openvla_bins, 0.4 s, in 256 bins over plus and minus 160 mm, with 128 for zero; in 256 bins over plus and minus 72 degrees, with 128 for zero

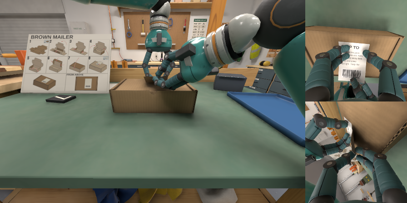R 21 -74 301, -59 11 80, -2 99 -14, 0, tips 0 -10 145, 12 5 146, -12 7 147. L 20 -94 385, 0 93 36, 100 0 0, 31, tips 0 25 145, 12 -23 146, -12 -24 147. Base. Head 0 24. Camera 1012, 0 -91 -41

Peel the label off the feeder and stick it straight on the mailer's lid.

128 128 128 128 128 128 40 128 123 128 128 138 128 128 138 127 128 128 128 128 128 128 65 128 128 128 128 127 128 128 128 128 128 128 128 128 128
